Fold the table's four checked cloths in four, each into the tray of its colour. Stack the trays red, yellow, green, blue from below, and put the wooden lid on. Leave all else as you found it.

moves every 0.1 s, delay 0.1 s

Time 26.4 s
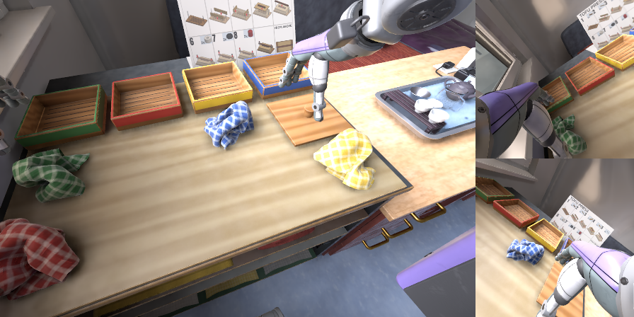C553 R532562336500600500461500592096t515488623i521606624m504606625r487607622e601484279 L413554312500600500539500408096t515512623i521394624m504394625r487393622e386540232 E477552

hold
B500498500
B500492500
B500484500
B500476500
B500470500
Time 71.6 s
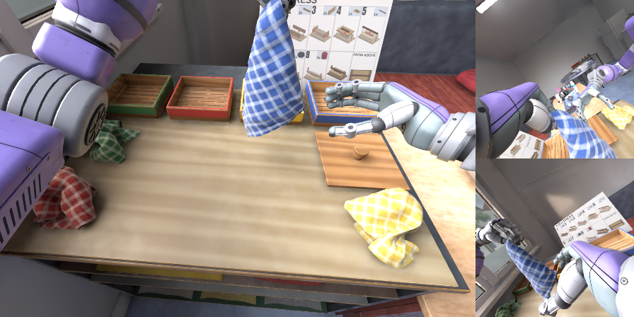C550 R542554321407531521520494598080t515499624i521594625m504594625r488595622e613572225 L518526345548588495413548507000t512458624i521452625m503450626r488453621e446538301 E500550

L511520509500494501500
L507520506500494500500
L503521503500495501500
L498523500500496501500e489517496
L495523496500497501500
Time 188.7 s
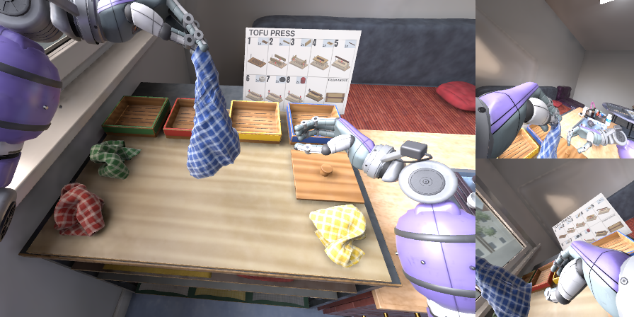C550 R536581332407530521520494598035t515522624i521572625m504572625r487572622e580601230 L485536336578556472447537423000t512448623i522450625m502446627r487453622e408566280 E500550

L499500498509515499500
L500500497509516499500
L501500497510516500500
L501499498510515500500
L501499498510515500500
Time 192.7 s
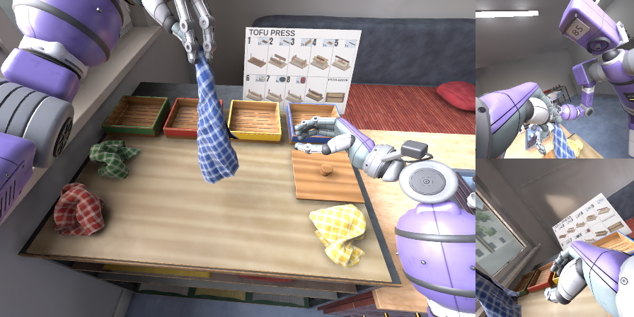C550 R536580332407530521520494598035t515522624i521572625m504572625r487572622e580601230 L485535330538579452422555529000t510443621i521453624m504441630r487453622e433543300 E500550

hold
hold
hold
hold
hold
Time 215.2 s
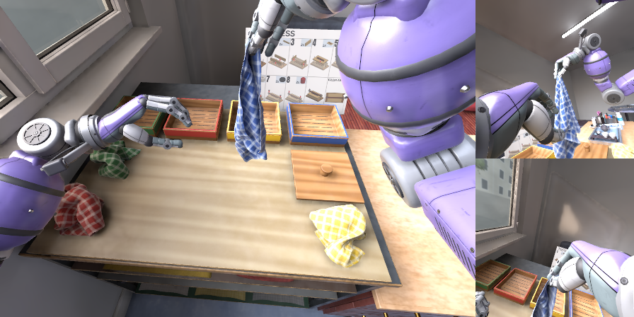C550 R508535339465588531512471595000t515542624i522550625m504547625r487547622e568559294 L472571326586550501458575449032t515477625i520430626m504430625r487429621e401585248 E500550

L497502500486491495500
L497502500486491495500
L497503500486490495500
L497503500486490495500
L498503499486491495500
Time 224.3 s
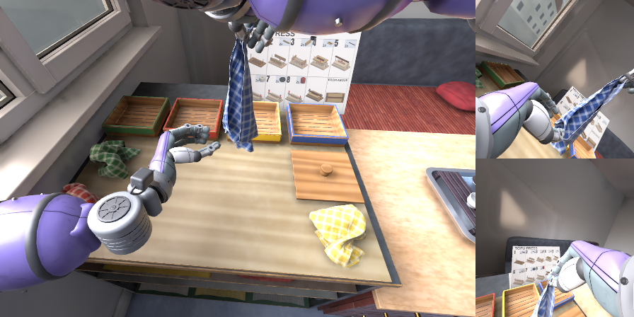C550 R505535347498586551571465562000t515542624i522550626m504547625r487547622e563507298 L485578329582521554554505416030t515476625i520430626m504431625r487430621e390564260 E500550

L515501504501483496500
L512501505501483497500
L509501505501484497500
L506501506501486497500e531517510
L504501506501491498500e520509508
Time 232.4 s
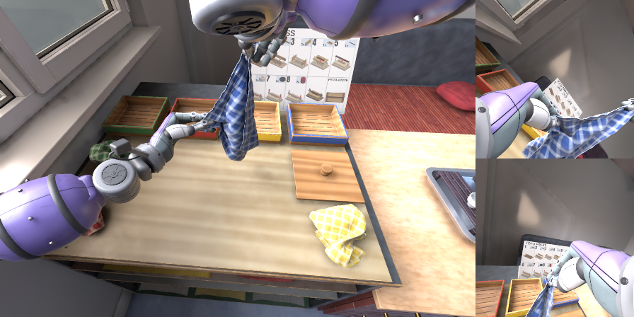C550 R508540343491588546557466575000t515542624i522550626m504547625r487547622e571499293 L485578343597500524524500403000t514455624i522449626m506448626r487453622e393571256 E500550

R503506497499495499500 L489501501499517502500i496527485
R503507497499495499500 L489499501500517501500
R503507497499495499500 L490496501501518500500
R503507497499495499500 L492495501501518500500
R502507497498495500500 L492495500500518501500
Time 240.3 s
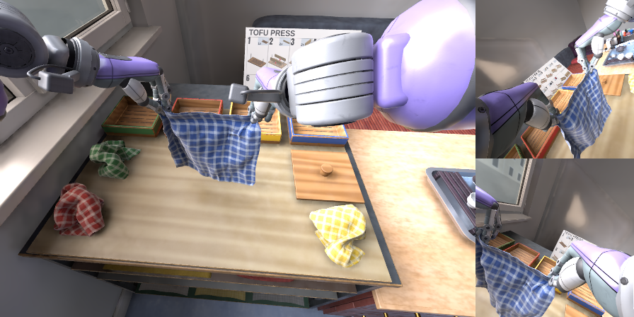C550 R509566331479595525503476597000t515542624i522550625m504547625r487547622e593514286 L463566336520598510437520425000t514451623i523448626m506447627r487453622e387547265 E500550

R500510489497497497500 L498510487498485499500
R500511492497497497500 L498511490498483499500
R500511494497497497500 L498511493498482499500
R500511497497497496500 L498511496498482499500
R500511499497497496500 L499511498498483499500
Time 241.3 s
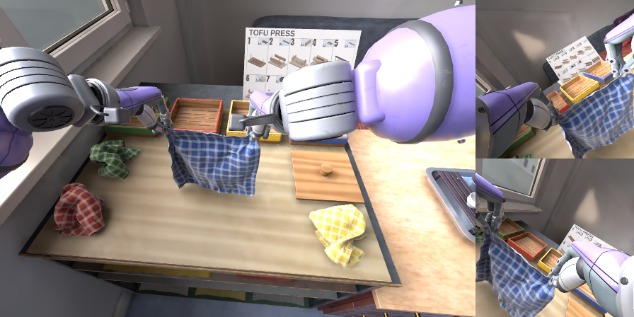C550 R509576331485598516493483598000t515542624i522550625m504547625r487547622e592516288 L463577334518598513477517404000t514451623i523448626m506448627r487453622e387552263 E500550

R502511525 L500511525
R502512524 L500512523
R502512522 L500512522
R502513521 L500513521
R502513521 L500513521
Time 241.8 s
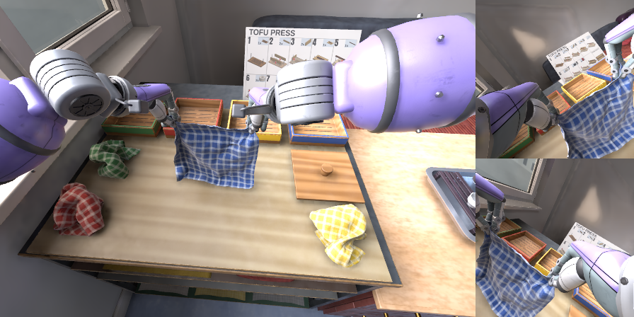C550 R510582342485598516492483598000t515542624i522550625m504547625r487547622e590519290 L463582346518598513477517404000t514451623i523448626m506448627r487453622e392556268 E500550

R502513520e494506504 L500514520
R502514520e492506505 L500514520
R502514519e494506504 L500515519
R502516518 L500516519
R502515519 L500515519
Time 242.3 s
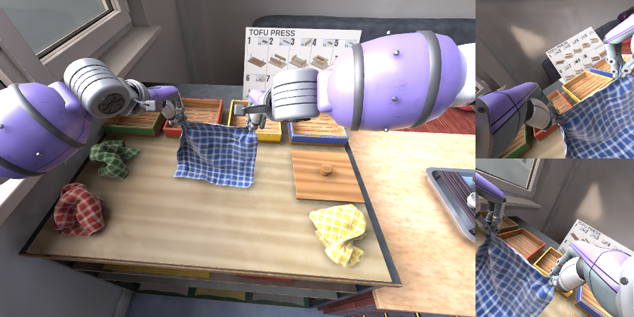C550 R510589352485598516492483598000t515542624i522550625m504547625r487547622e587524292 L464589356518598513477517404000t514451623i523448626m506448627r487453622e397559273 E500550

R502517518 L500517518
R502516518 L500517517
R502516517 L500517517
R503517517 L500517517
R502518516 L499518516
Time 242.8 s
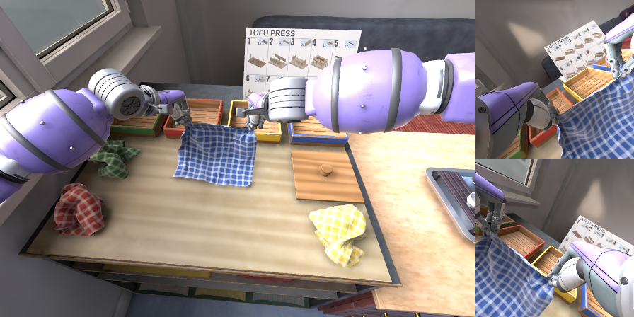C550 R511598361485598516492483598000t515542624i522550625m504547625r487547622e583529295 L465598365518598513477517404000t514451623i523448626m506448627r487453622e403563277 E500550

R502519516e489509505 L500518516
R502518516 L499518515
R502515513 L499515513
R502511509 L499512509e505501503
L499507504e502499502
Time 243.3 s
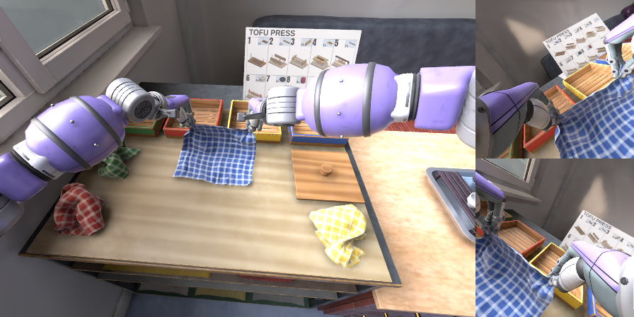C550 R511606368485598516492483598000t515542624i522550625m504547625r487547622e578534296 L465606372518598513477517404000t514451623i523448626m506448627r487453622e409565280 E500550

R501502502
hold
hold
hold
R500500497502501499500 L498500497502499500500
R499500492504502499500 L496500493504499500500
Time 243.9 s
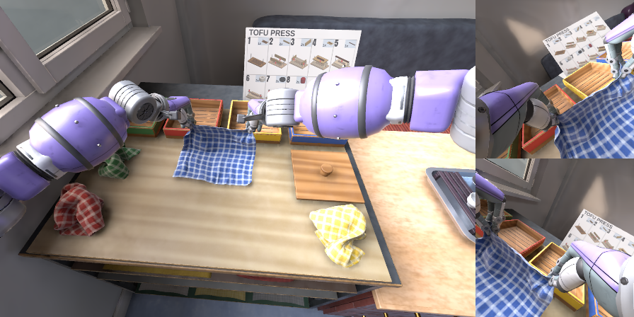C550 R511607369485598516492483598000t515542624i522550625m504547625r487547622e577535297 L465607373517598513477517404000t514451623i523448626m506448627r487453622e409565280 E500550

R496500486506503498500 L494501488506499500500
R495500482507503498500 L494501486508499500500
R495501480508503498500 L494501484508499500500
R495502479508504498500e500508499 L494501483509499500500
R495503480508504497500e497507500 L494503482509499500500
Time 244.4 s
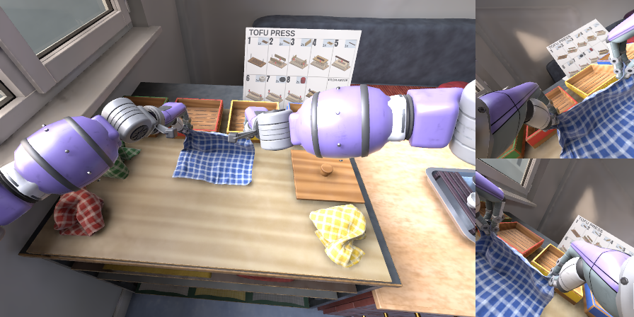C550 R509607361489595528497472596000t515542624i522550625m504547625r487547622e579539296 L463607366517595525479529407000t514451623i523448626m506448626r487453622e404569273 E500550

R495504480508503497500e496510500 L495505482509499501500
R496507480508503497500e497513499 L496507482508500501500
R497509480508503498500e493515500 L496508483508500501500
R497509481508503498500 L496509484509499500500
R497510481508503497500 L496510484509499500500
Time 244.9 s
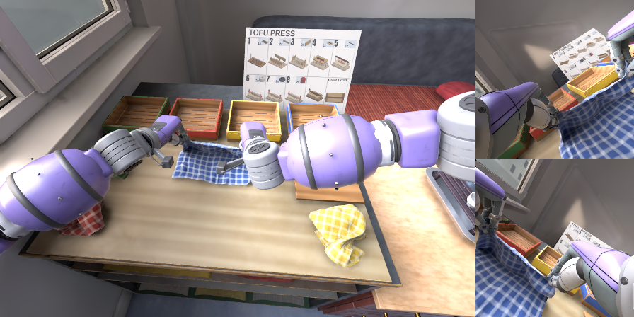C550 R507610352495591542501458591000t515542624i522550625m504547625r487547622e577545296 L461610358516590540479542412000t514451623i523448626m506448626r487453622e399574262 E500550

R497511483508503497500 L496511485508499501500
R497512483507503498500 L496512486507500501500
R498514484507503498500 L497515487507500501500
R498515485506503498500e487516499 L497516488507499501500
R498517486505502498500e487515498 L497517488506499500500
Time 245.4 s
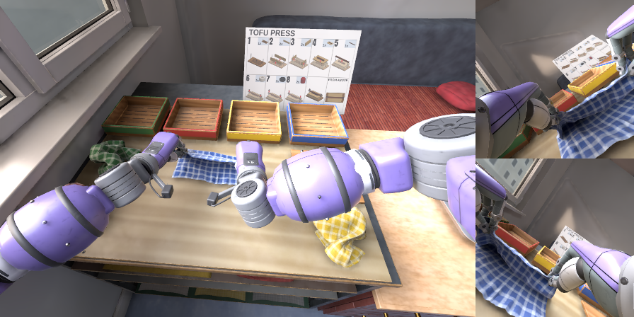C550 R505616343501584554503446584000t515542624i522550625m504547625r487547622e572554295 L460616351515584552479554418000t514451623i523448626m506448626r487453622e399582250 E500550

R498516488504502498500e489514497 L497516489504499500500
R499517490e492514496 L498517490
R500518491e495512496 L498518491
R501516493e497510497 L498516493
R500511495e498507498 L498512495
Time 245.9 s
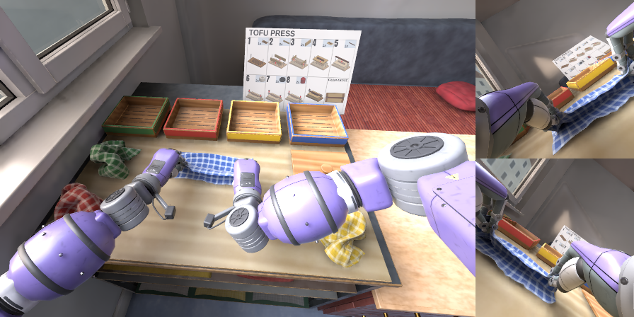C550 R504623338503582558504442582000t515542624i522549625m504547625r487547622e567561293 L459623346515582556480558421000t514451623i523448626m506448626r487453622e403589241 E500550

Re499503499 L498507497
R501503500
hold
hold
hold
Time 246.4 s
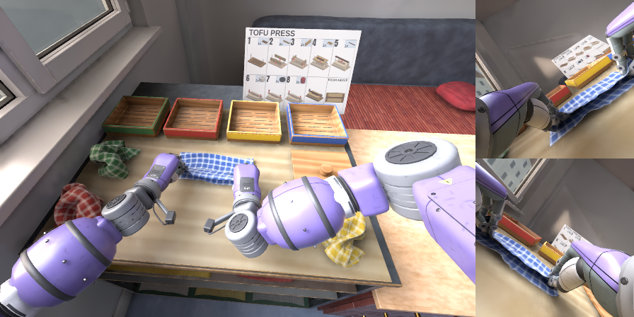C550 R504626336503582558504442582000t515542624i522550625m504547625r487547622e567563293 L459626345515582556480558421000t514451623i523448626m506448626r487453622e404590238 E500550

Rt505536479i497477488m501490493r500501500 Lt506468480i495525487m499513492r500498500
Rt502518491i498492495m500500497r500508500 Lt503487492i497511494m499503496r500492500
Rt500496499i500510501m500512500r500513500 Lt501511500i499493500m498493498r500487500
Rt500486501i500514501m500513500r500516500 Lt500520502i499490499m497490500r500484500
Rt500484501i500514499m500515500 Lt501523503i498487499m499488500
Ri500509499m500509500 Lt500518502m499490500
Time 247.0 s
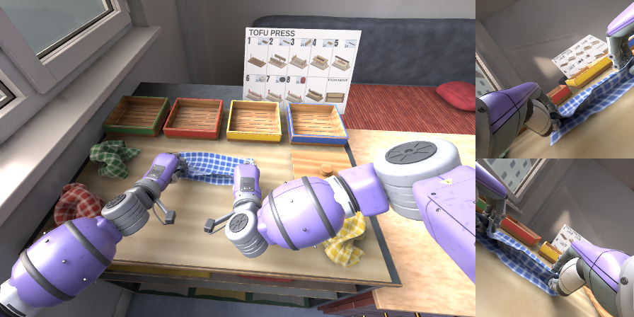C550 R504626337503582558504442582008t515536624i521560626m504558625r487561622e567563293 L459626345514582556480558421006t515462623i522441626m504441625r487439622e404590238 E500550

Rt500496500i500503499m500504500 Lt500506501i499496500m500496500
Lt500499500m500499500
Ri500499500 Li500502500m500501500
hold
Lm500501500
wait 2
R500500498 L500500498
R500500495 L500500496
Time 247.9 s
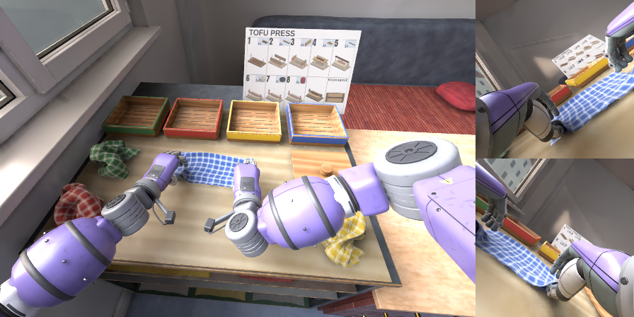C550 R504626337503582557504442582021t515529624i521565625m504565625r487565622e567563293 L459626345515582556480558421020t515471624i521436625m504435625r487435622e404590238 E500550

R500500492 L499500494
R500500490 L498499492
R500500490 L498500491
R500500490 L497500491
R500500491 L497500492
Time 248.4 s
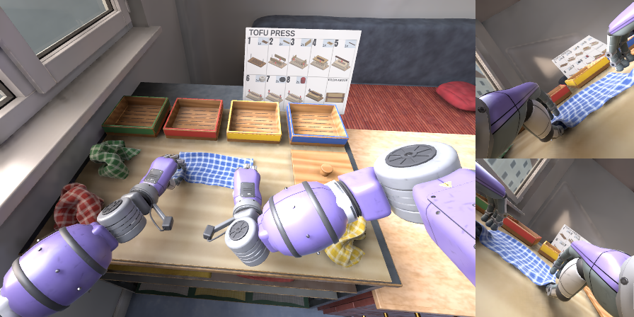C550 R504626332503582557504442582021t515529624i521565625m504565625r487565622e567564292 L458626341515582556480558421020t515471624i521436625m504436625r487435622e403590235 E500550

R501500492 L496500492
R501500493e500499501 L496500492
R501499493 L496499492
R501496494 L496496494
R502492494 L495492494
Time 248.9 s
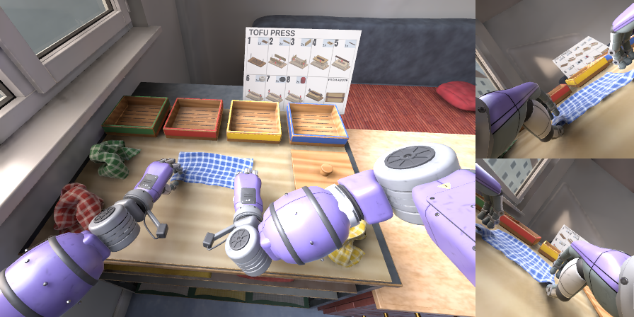C550 R505626329503582557504442582021t515529624i521565625m504565625r487565622e567565292 L456626337515582556480558421020t515471624i521436625m504436625r487435622e401589231 E500550

R502487495 L494487494e487488498
R503481495 L493481494e484484499
R504476496 L492477495e483482500
R505474496 L493475495e483481501
R504479497 L494478496
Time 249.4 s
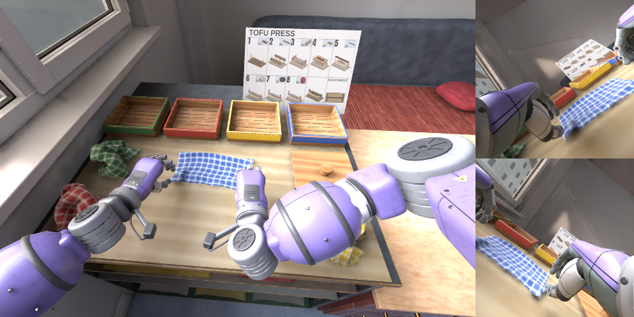C550 R506617326503582557504443582021t515529624i521565625m504564625r487565622e570561293 L452617334514582556480558421020t515471624i521436625m504436625r487435622e394583230 E500550

R503483498 L495483497
R501492499 L497492499
R500497500 L499497500
hold
hold
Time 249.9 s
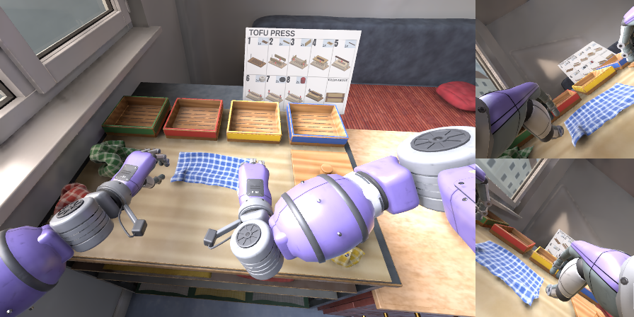C550 R507611325503582557504443582021t515529624i521565625m504564625r487565622e573558293 L451611333515582556480558421020t515471624i521436625m504436625r487435622e390577231 E500550

R499500502499496499500t500496500i500504500m500504500r500505500
R498500505497493498500t500491500i500510500m500510500r500510500e507487503
R498500508496489497500t500489500i500512500m500512500r500512500e511481503
R497500509494485497500e515477502
R496500509494483496500t500495500e517476501
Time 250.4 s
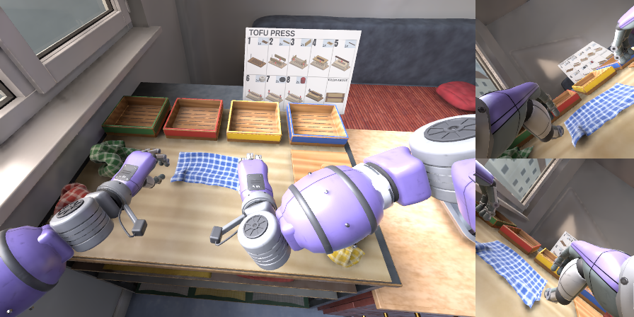C550 R506611327500584554493446584040t515520624i521575625m504575625r487575622e575554294 L451611333515582556480558421020t515471624i521436625m504436625r487435622e390577231 E500550

R496500510493483496500e516476500
R497500510493484496500e514477499
R497501510494484496500e514479498
R497502510494483496500e514483496
R497502510494483496500e514487495
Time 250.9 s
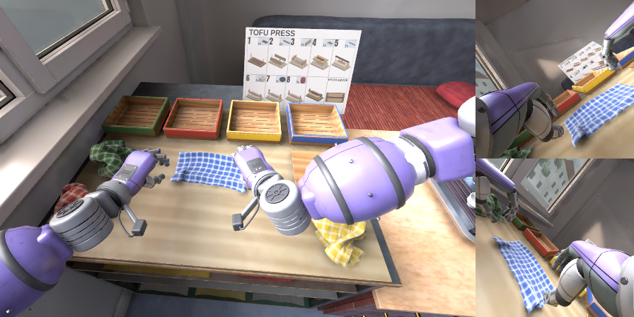C550 R504612332492590543464457583046t515517624i521577625m504577625r487577622e582542294 L451611333515582556480558421020t515471624i521436625m504436625r487435622e390577231 E500550

R497501510493483496500
R497502509493484496500
R497502509494484497500
R497503510494483497500
R498504510493483496500
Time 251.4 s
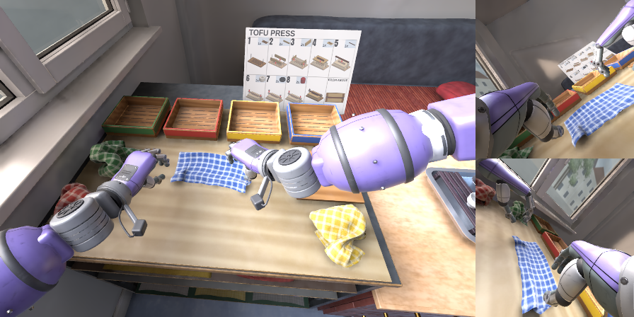C550 R503613336487595529438470572046t515517624i521577625m504577625r487577622e586534293 L451611333515582556480558421020t515471624i521436625m504436625r487435622e390577231 E500550

R498503509493484496500
R498504509494484496500
R498504509494484496500
R498505509493484496500
R499505509493484496500
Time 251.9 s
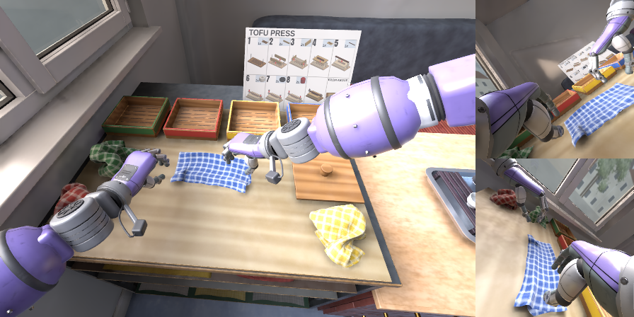C550 R502615340488598516419481555046t515517624i521577625m504577625r487577622e579525296 L451611333514582556480558421020t515471624i521436625m504436625r487435622e390577231 E500550

R499505509494484496500
R499506509495484495500
R499511509496483494500e474506507
R499515507497484494500e477513506
R499516505498487494500e483516504
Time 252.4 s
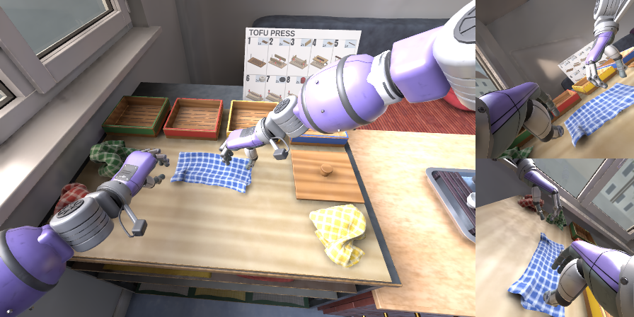C550 R502620345495600502404494528046t515517624i521577625m504577625r487577622e565522300 L451611333514582556480558421020t515471624i521436625m504436625r487435622e390577231 E500550

R499512504499490496500e486513503
R499507502499495498500e492507501
R500502501e498502500
hold
hold
